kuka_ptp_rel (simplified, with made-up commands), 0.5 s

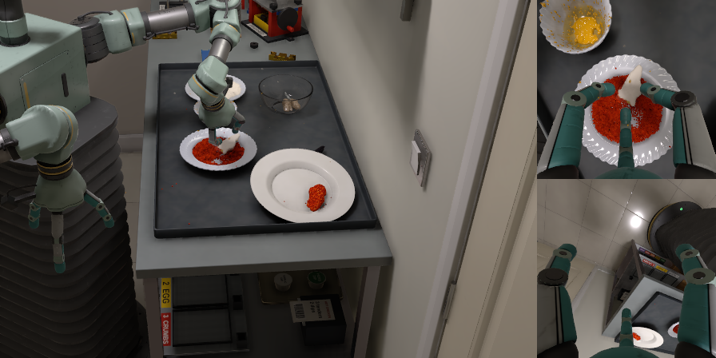R joints 113 61 -93 113 -117 127 68, 417 -322 229, 0 0 -100, -50 86 0, 142, tips 0 -82 147, 71 41 147, -71 41 147. L joints 102 52 -115 128 -142 129 64, 363 352 76, -10 48 -87, 83 52 19, 42, tips 0 31 148, 25 -13 147, -23 -15 148. Torso joints 380. Base. Camera 1189 -1067 1108, -35 73 -59, 89 46 3

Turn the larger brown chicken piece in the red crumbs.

R: PTP_REL {A1 -0.11, A2 -0.08, A3 -0.10, A4 -0.33, A5 -0.04, A6 -0.09, A7 -0.22}
L: PTP_REL {A1 -6.42, A2 11.51, A3 11.56, A4 -2.30, A5 13.45, A6 -17.50, A7 -4.25}
L: GRIP(59.5)
L: SET_thumb({thumb_x 0.0, thumb_y -1.2, thumb_z -0.2})
